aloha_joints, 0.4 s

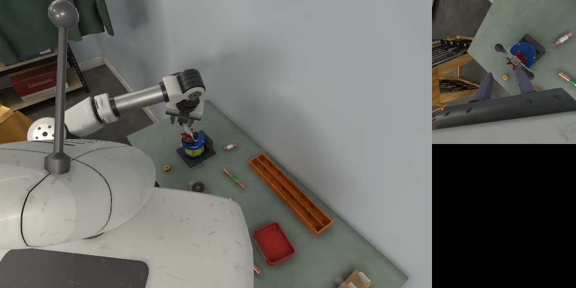R joints -60 116 68 118 81 101 -64, 675 13 207, 30 28 -91, 10 -96 -26, 48. Torso joints 562. Camera 28 -186 826, 67 8 -74, 11 -99 -1
[-1.055, 2.028, 1.194, 2.065, 1.406, 1.763, -1.121, 0.43, 0.562]

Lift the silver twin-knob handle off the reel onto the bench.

[-0.975, 2.043, 1.233, 2.084, 1.521, 1.788, -1.687, 0.43, 0.561]
